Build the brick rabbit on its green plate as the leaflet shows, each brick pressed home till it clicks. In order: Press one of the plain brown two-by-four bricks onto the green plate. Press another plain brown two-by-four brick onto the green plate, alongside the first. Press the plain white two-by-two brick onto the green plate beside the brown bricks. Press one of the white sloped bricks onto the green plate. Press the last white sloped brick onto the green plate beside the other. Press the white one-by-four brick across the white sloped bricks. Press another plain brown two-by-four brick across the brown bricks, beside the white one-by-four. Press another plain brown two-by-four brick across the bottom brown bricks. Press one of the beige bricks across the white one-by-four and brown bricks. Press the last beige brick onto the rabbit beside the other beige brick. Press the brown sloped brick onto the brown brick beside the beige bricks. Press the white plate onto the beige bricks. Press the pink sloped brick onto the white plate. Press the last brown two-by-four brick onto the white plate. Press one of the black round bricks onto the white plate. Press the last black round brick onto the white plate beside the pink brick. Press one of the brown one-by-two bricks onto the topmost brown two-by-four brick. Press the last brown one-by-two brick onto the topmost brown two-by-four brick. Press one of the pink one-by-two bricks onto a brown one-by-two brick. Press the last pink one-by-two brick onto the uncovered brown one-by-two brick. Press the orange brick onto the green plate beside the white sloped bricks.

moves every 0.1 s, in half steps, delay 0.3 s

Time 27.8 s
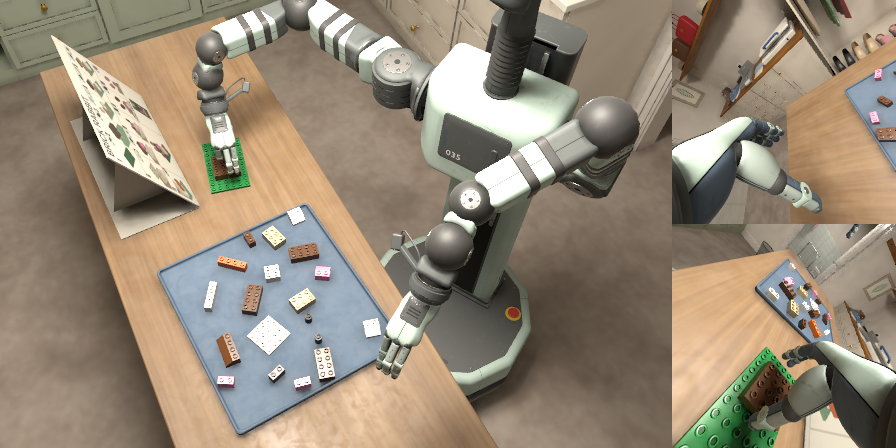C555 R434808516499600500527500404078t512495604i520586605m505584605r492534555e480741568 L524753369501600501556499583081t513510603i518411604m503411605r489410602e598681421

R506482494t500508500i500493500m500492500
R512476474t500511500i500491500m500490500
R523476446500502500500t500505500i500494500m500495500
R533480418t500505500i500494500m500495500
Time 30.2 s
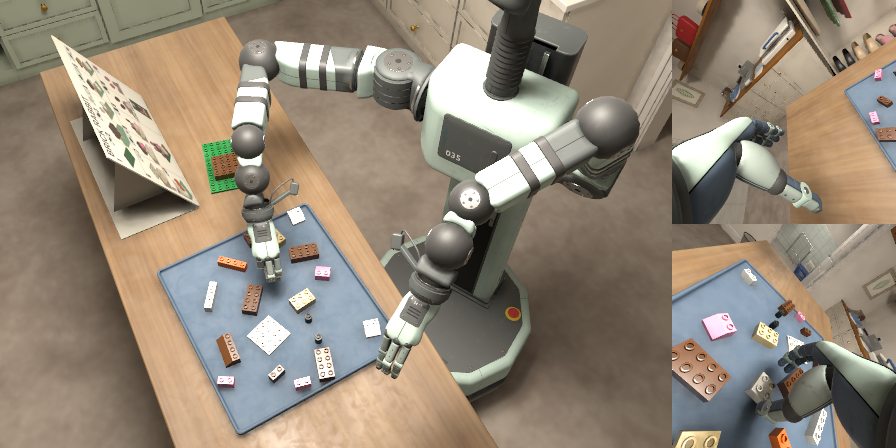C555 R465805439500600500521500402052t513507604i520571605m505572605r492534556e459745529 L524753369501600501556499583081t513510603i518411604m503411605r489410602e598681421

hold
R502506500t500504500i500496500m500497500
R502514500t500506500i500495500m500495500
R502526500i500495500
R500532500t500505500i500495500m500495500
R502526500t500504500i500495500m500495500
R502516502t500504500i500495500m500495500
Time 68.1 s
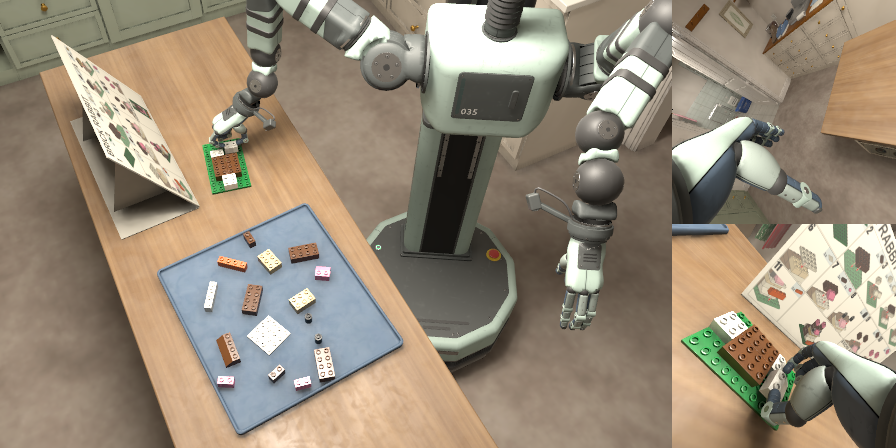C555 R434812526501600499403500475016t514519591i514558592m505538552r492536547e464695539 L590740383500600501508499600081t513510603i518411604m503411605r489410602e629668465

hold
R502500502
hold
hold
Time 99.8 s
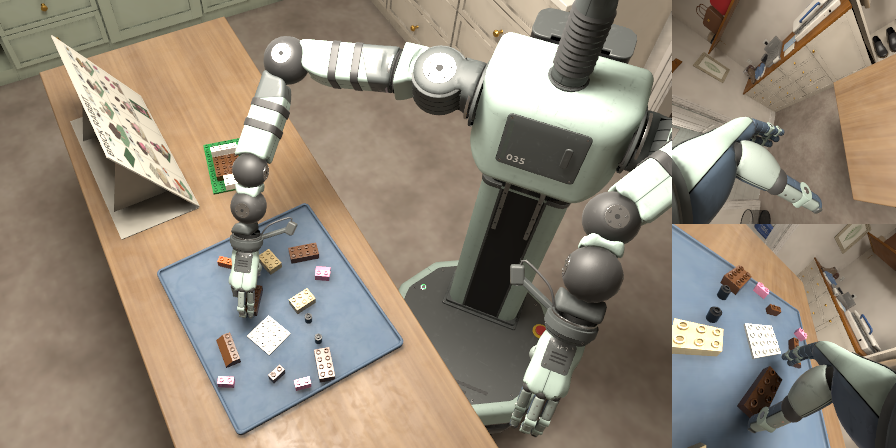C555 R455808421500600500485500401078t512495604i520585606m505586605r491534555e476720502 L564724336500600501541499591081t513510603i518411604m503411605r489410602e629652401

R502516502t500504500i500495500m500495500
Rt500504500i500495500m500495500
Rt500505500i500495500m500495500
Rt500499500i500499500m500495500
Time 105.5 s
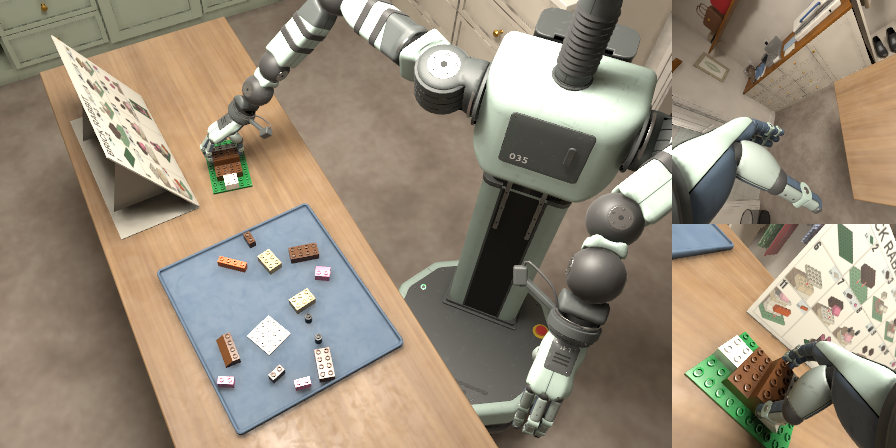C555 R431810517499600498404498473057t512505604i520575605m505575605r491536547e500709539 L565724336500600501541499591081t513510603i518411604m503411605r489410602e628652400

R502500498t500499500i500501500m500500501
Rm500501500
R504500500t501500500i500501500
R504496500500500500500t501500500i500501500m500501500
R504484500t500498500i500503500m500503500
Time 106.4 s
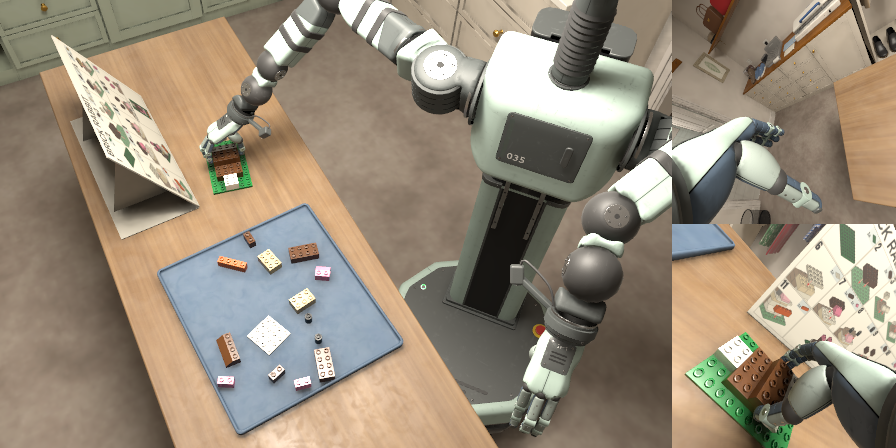C555 R431809517501600499404500473063t512502604i520578605m505578605r491536547e501708540 L564724336501600501541499591081t513510603i518411604m503411605r489410602e628652400

R502494500i500499500r500499504
R502498500i500498501m500498500
Rt500501500i500498500m500497500
R504496500t500503500m500499500r500500501
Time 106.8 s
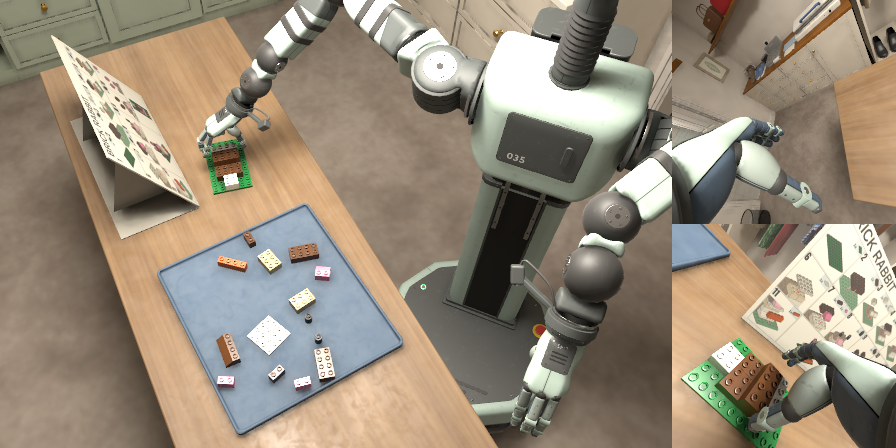C555 R431803517500600499404500473080t512493604i520587605m505586605r491534552e503704541 L564724336500600501541499591081t513510603i518411604m503411605r489410602e629652400

R506486496i500496500m500497500
R510476484500498500500t500506501i500499500m500498500
R524476456500488500500t500512501i500495501m500494500r500500498
R537484424500478500500t499500500i500499500m500498500r500501500
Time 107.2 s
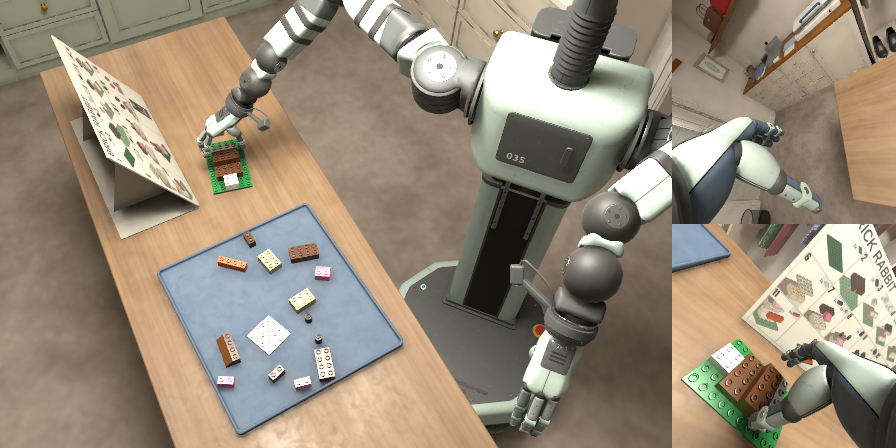C555 R431803517501600499404500473076t513495604i520584605m505584605r491534555e503704541 L564724336501600501541499591081t513510603i518411604m503411605r489410602e628652400

R549490397500468500500t500497500r500500501
R555494383500462500500r500500501
R557498377500460500500
R559500377500460500500
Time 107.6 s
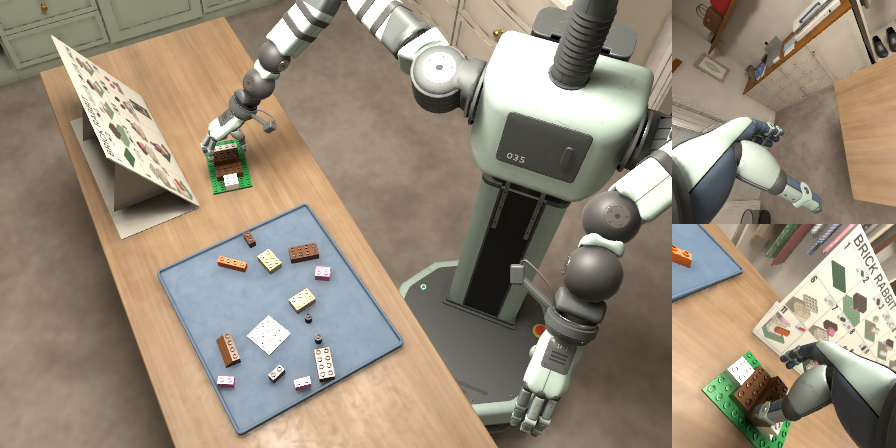C555 R435799508501600499406500466064t513504605i520581606m505580605r491534554e504701541 L564724337500600501541499591081t513510603i518411604m503411605r489410602e628652400

R559500379498460500500
R559500379498458500500
R557500379500458500500
R557500377500460500500
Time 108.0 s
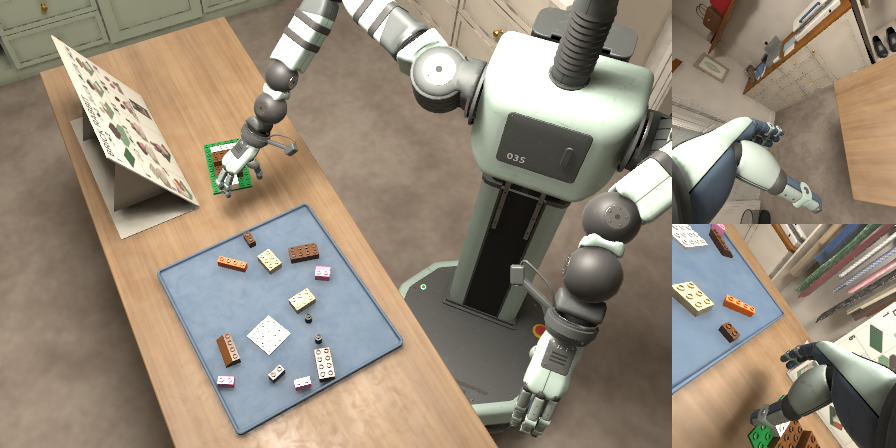C555 R447799483501600499419500441071t513497605i520581606m505581605r492534555e500700538 L564724336500600501541499591081t513510603i518411604m503411605r489410602e628652400

R557500377500460500500
R557500377500460500500
R559500379500458500500
R559500379500458500500
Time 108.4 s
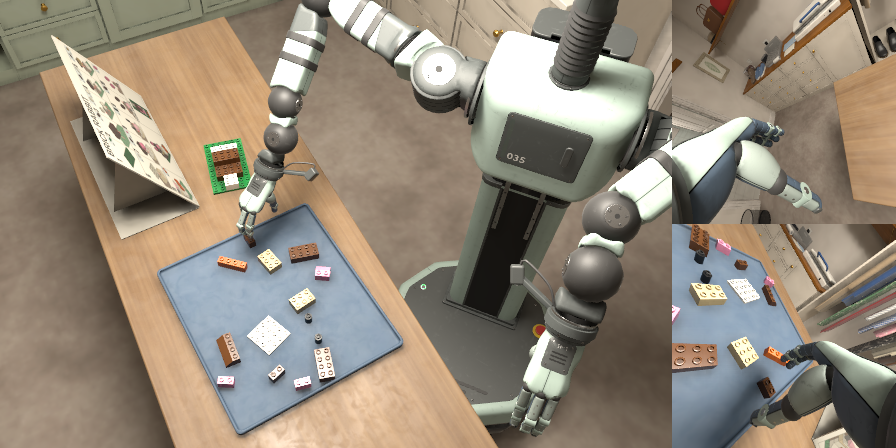C555 R459799458501600499440500420071t513497605i520581606m505581605r492534555e492705530 L564724336500600501541499591081t513510603i518411604m503411605r489410602e628652400

R557500381500460500500
R557500379498460500500
R557502379498460500500
R557504379500460502500
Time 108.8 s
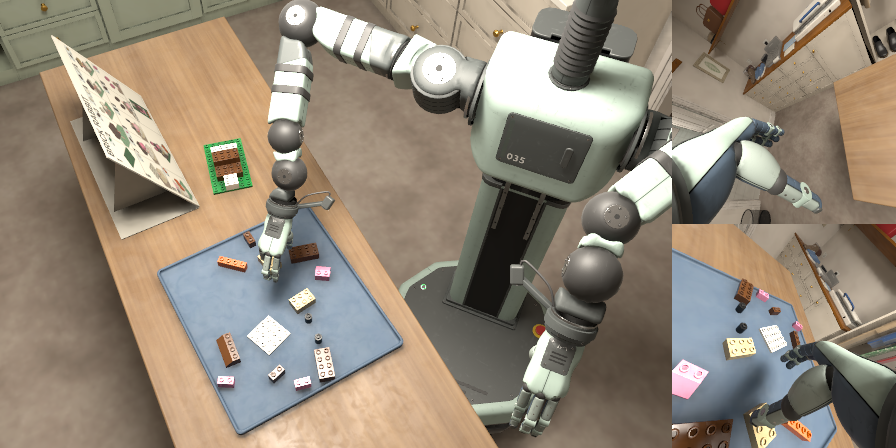C555 R471800432501600500466500406071t513497605i520581606m505581605r492534555e481713517 L564724336501600501541499591081t513510603i518411604m503411605r489410602e628652400

R557506383500460502500
R553508391500464500500
R545512410500470500500
R535518430500478500500e507528420
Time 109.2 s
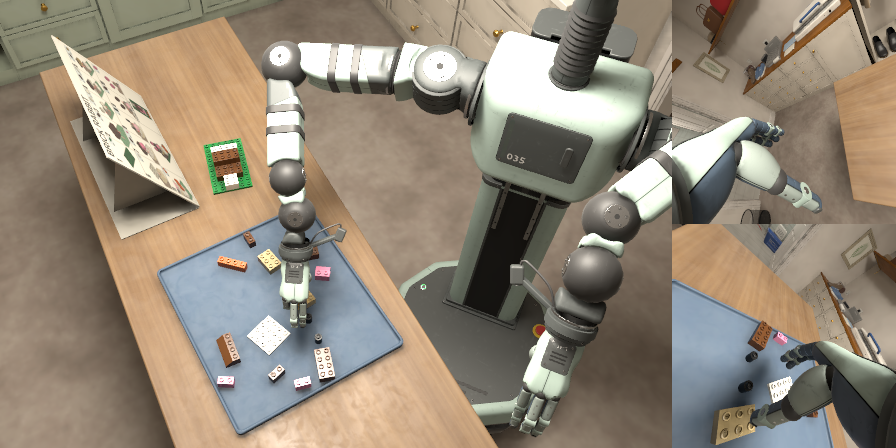C555 R483800407501600500495500400071t513497605i520581606m505581605r492534555e474721495 L564724336501600501541499591081t513510603i518411604m503411605r489410602e629652401

R524520458500486500500
R512522482
R504514496
hold
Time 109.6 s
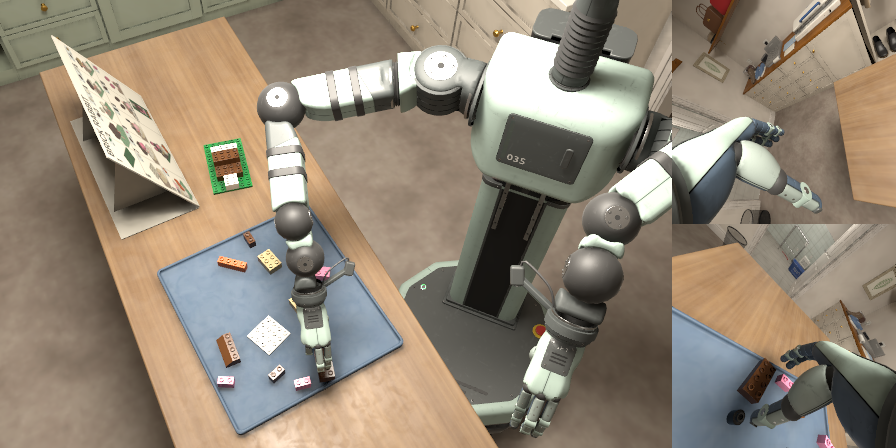C555 R492803387500600500517500401071t513497605i520581605m505581605r492534555e474726475 L564724336500600501541499591081t513510603i518411604m503411605r489410602e629652401

hold
hold
hold
hold
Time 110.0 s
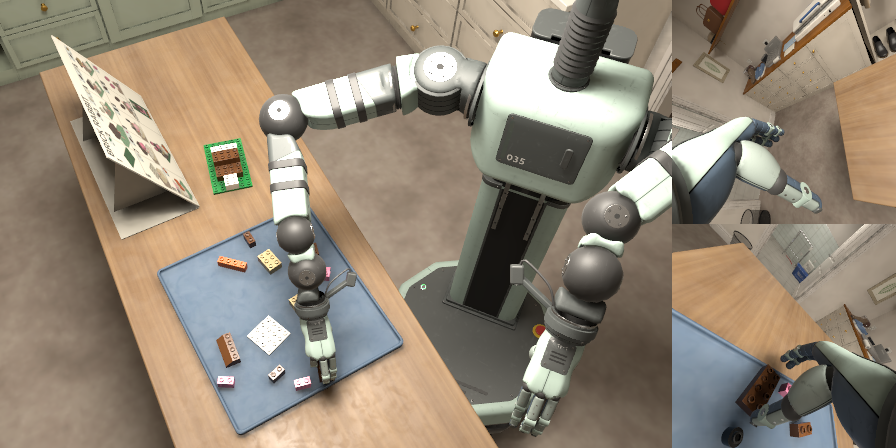C555 R494806385501600500520500402071t513497605i520581605m505581605r492534555e475728471 L564724337500600501541499591081t513510603i518411604m503411605r489410602e629652401

hold
R502504502
R502512502
R502522504500500502500
R502528504
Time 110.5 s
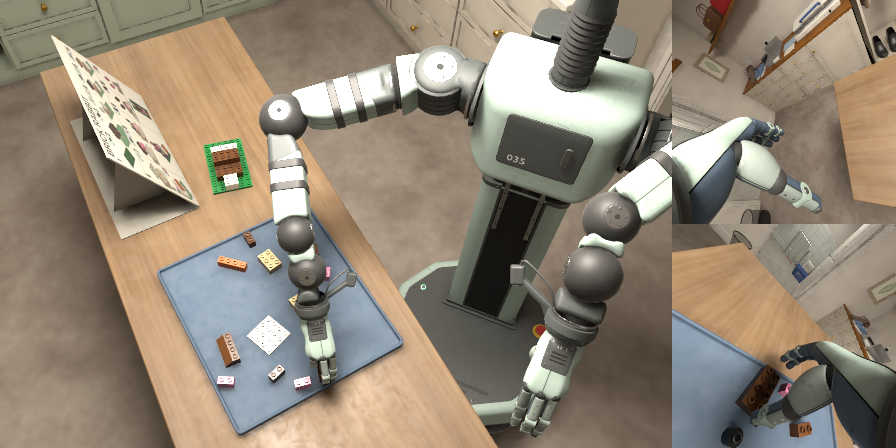C555 R494806385501600500520500402071t513497605i520581605m505581605r492534555e475728471 L564724336500600501541499591081t513510603i518411604m503411605r489410602e629652401

R502524502
R502516502
hold
hold
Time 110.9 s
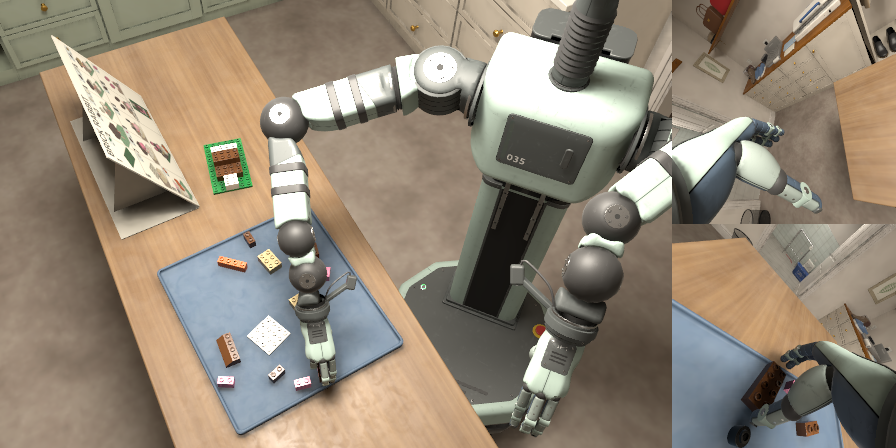C555 R494811385500600500519500402071t513497605i520581605m505581605r492534555e475730471 L564724336500600501541499591081t513510603i518411604m503411605r489410602e629652401

hold
Rt500502500i500497500m500497500
Rt500504500i500496500m500495500
Ri500496500
Rt500503500i500496500m500495500
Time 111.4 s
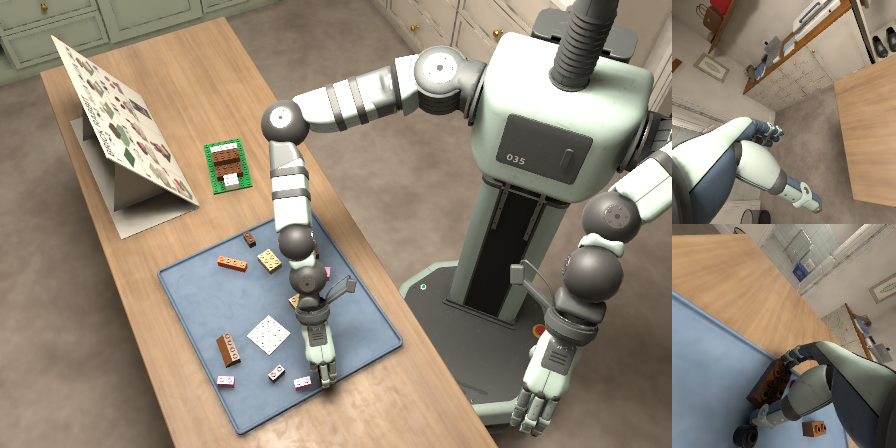C555 R494813385500600500520500402071t513497605i520581606m505581605r492534555e475731470 L564724336500600501541499591081t513510603i518411604m503411605r489410602e629652401

Rt500503500i500496500m500495500
Rt500503500i500496500m500499500
Rt500499500i500496500m500501500
Rt500506500i500498500m500497499
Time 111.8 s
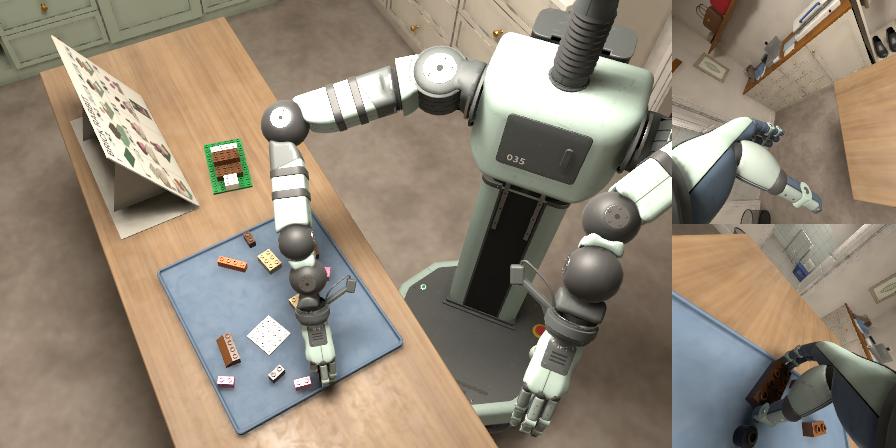C555 R493813385500600500520500402062t513501605i520576605m505576605r492534555e475731470 L564724336500600501541499591081t513510603i518411604m503411605r489410602e629652401

Rt501521499i500491500m500489498r500500498
Rt502535495i499485499m500483497
Rt502537494i499482499m500482497r500500497
Rt502537493i499480498m500480496
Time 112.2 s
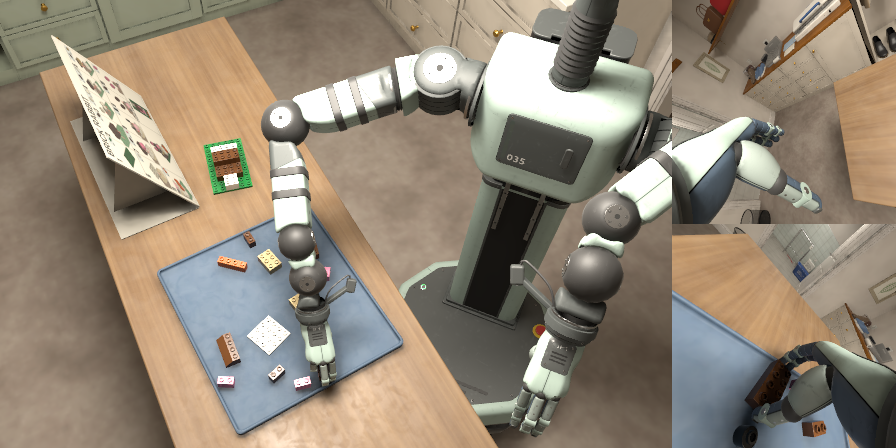C555 R493813385500600500519500402060t513501605i520574605m505575605r492534555e475731470 L564724336500600501541499591081t513510603i518411604m503411605r489410602e629652401

Rr500500498
Rr500500498
Ri498481498r500500498
R502490500
R502476500498502500500r500500498
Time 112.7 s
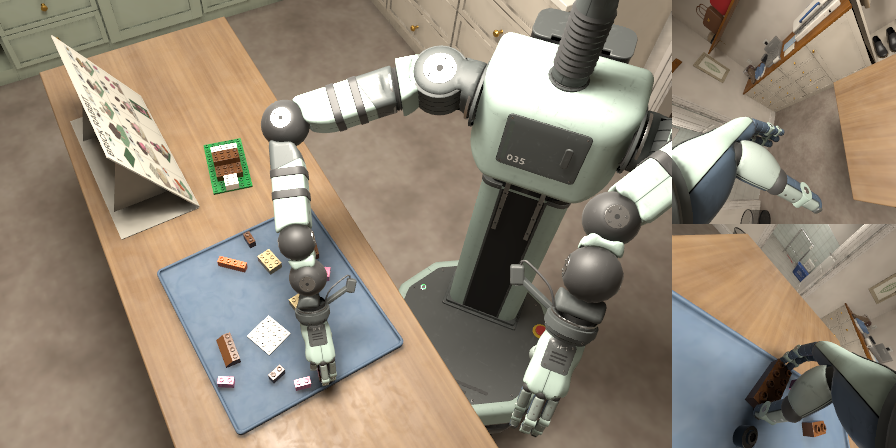C555 R493813385500600500519500402057t513504605i520574605m506574605r492534552e475731470 L564724336500600501541499591081t513510603i518411604m503411605r489410602e629652401

R498454510498508500500
R492432524500516500500
R479430552500526500500r500501498
R463446586500534500500
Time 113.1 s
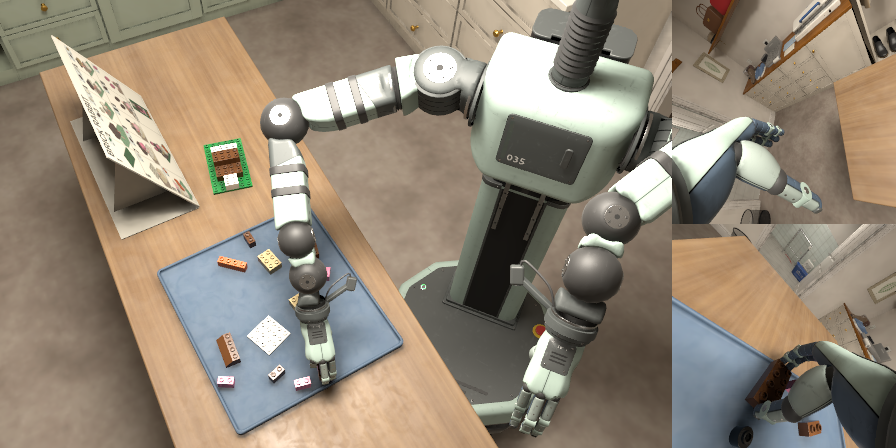C555 R493810385500600500518500402057t513504605i520574605m506574605r492534550e475730471 L564724336500600501541499591081t513510603i518411604m503411605r489410602e629652401

R451466611500540500500
R447480621500542500500
R447490621500540500500r500501499
R447498621502540500500
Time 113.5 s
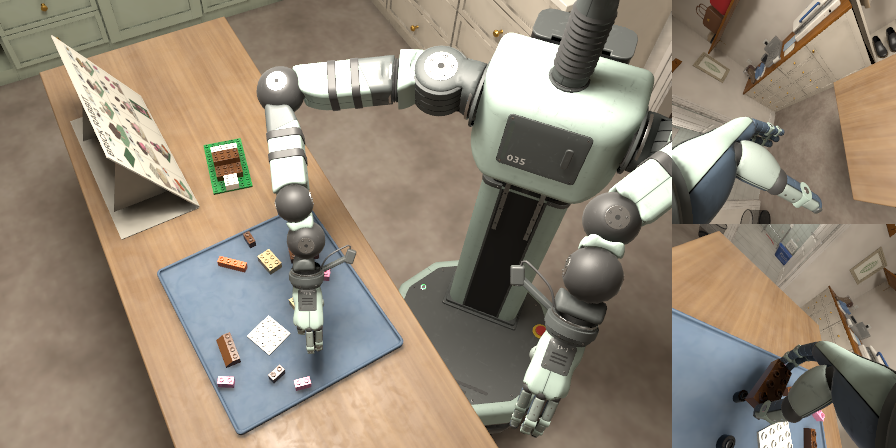C555 R487798398500600500498500400057t513504605i520574605m506574605r492535548e473723484 L564724336500600501541499591081t513510603i518411604m503411605r489410602e629652401

R447500621502540500500e535468594
R445500621500540500500e543462588
R445500621500540500500e545458576
R447502621500540500500e547466568
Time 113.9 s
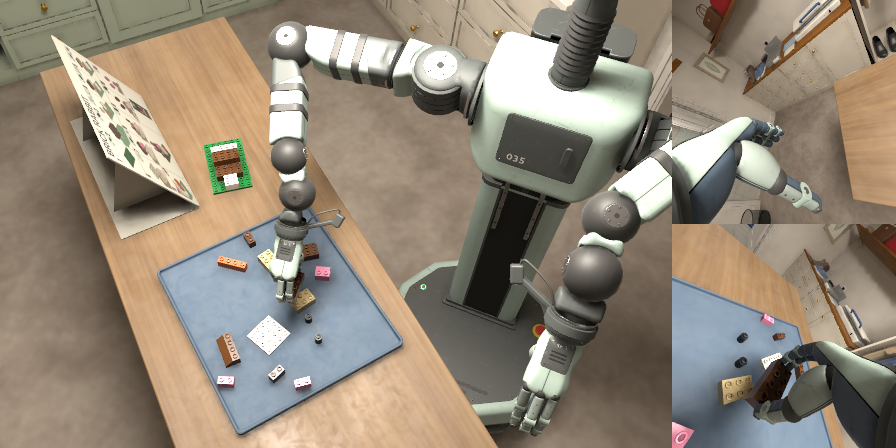C555 R475796423500600500469500405057t513504605i520574605m506574605r491536547e477717508 L564724337501600501541499591081t513510603i518411604m503411605r489410602e629652401

R447502621502542502500e547468558
R445500619500542502500
R445500621500540500500
R445500621500540500500
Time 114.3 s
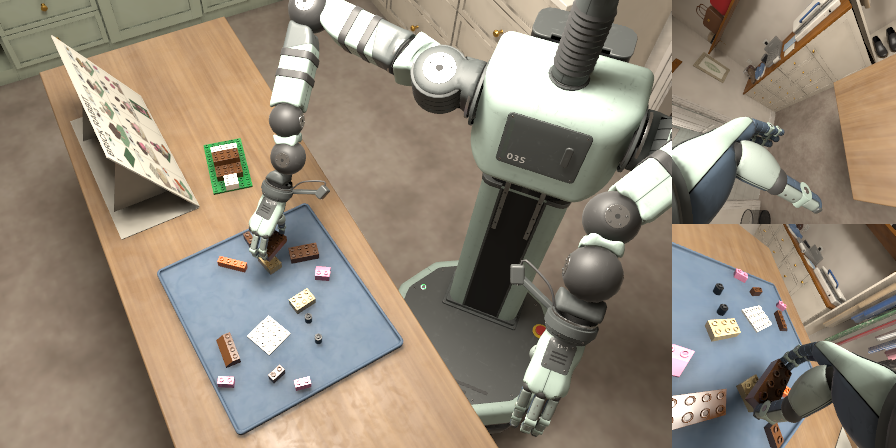C555 R463797448500600500443500418057t513504605i520574605m506574605r491536547e487709525 L564724337500600501541499591081t513510603i518411604m503411605r489410602e629652400

R445502621502540500500
R445504621500540502500
R447506619500540502500
R451508615500540500500
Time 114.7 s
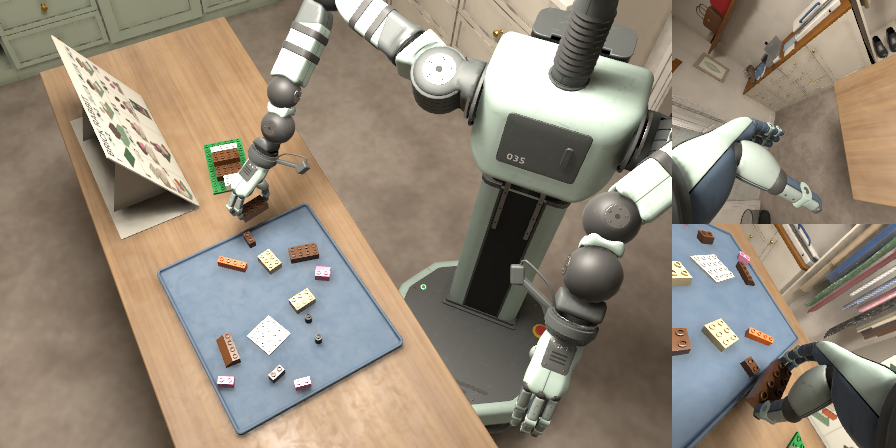C555 R450798473500600500421500438057t513504605i520574605m506574605r491536547e497703535 L564724336500600501541499591081t513510603i518411604m503411605r489410602e629652400

R457512600500534500500
R463516582500526502500
R475520556502518502500
R488522530
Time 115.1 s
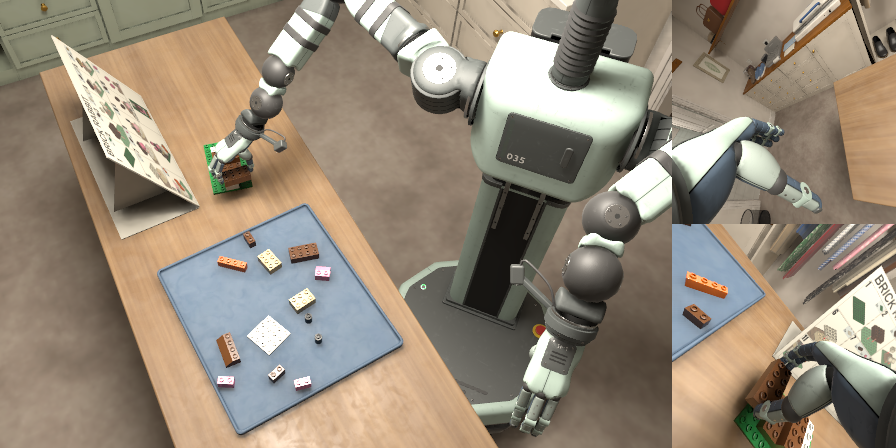C555 R439799498501600500407500463057t513504605i520574605m506574605r491536547e502702540 L564724337500600501541499591081t513510603i518411604m503411605r489410602e628652400

R498516512
R502506504500500500500
hold
hold
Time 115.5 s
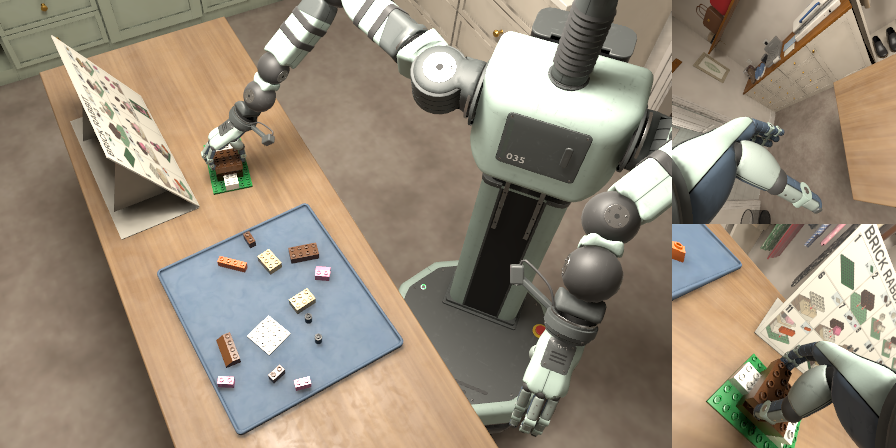C555 R434804508500600501404500473057t513504605i520574605m506574605r491536547e502704540 L564724336500600501541499591081t513510603i518411604m503411605r489410602e628652400

R502498500
hold
Rt503537492m499480496
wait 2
R502500502
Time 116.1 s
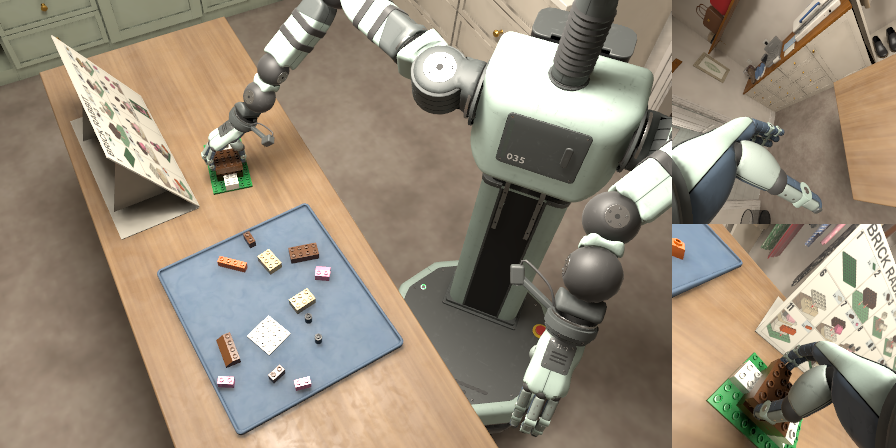C555 R434805508500600501404500473057t513504605i520574605m506574605r491536547e501705539 L564724336500600501541499591081t513510603i518411604m503411605r489410602e629652400

R500504506498500500500
R500508508496500498500
R500508508
R500508506
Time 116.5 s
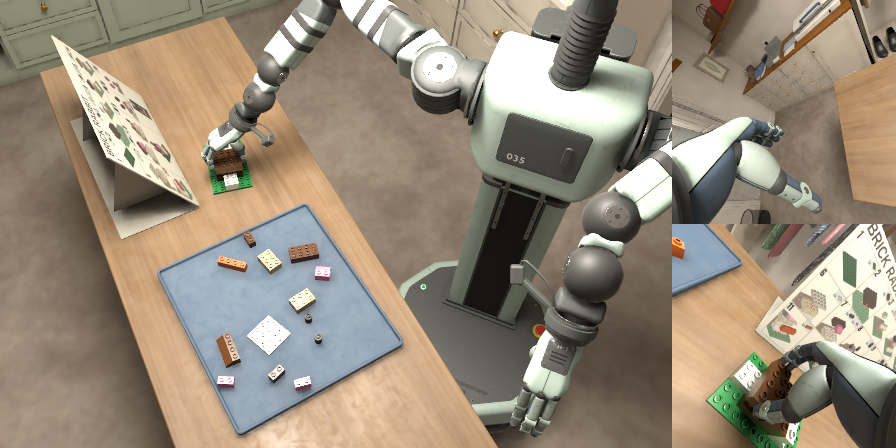C555 R433805508500600500404500473057t514504605i520574605m505573605r491536547e501705539 L564724336500600501541499591081t513510603i518411604m503411605r489410602e628652400

R500508506498498500500
R500506504
R502504502
R502506502
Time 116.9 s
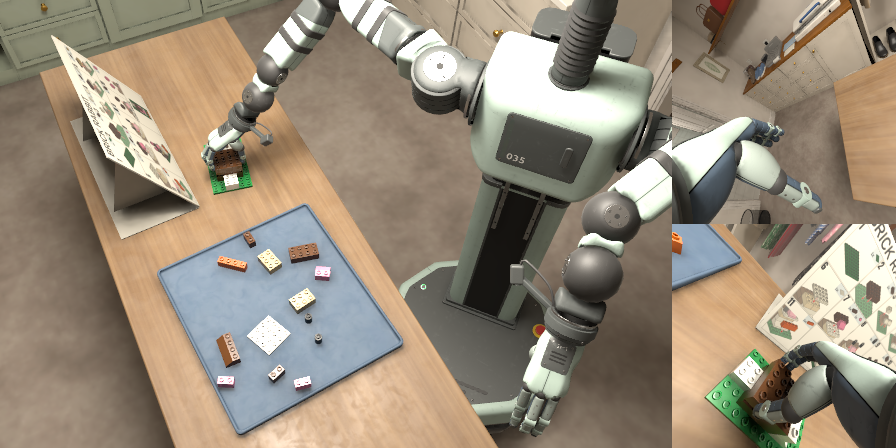C555 R433807509501600499404501473057t514504605i520574605m505573605r491536547e500706539 L564724336500600501541499591081t513510603i518411604m503411605r489410602e628652400

R502508504
R504512504
R504516504
R504520506t501537493m500481497
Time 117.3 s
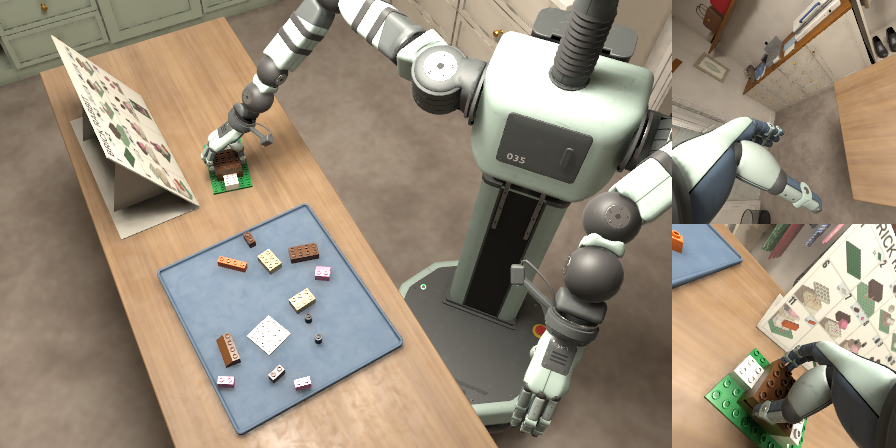C555 R433808509501600498404500473057t514503604i520573605m505573605r491536547e500707539 L565724336500600501541499591081t513510603i518411604m503411605r489410602e628652400

R504524506
R504526506
R504528506
R504528506
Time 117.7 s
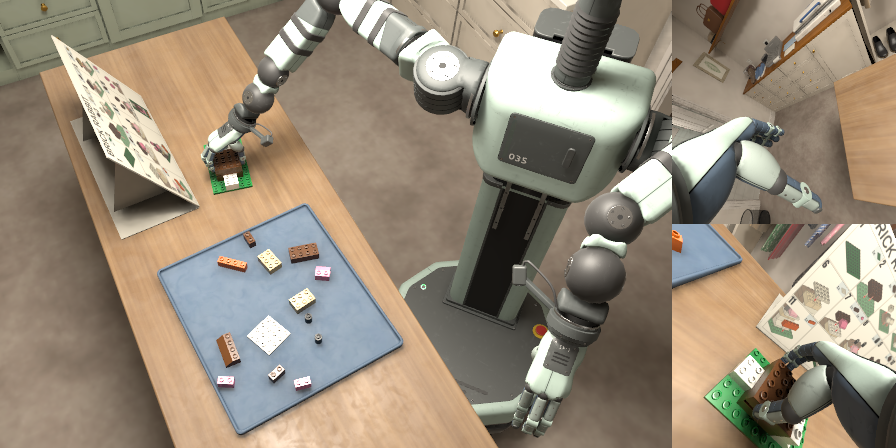C555 R433808509500600497404499473057t514503604i520573605m505573605r491536547e499708538 L565724336500600501541499591081t513510603i518411604m503411605r489410602e628652400

R504528508502500496500
hold
hold
R506526506
R506520506
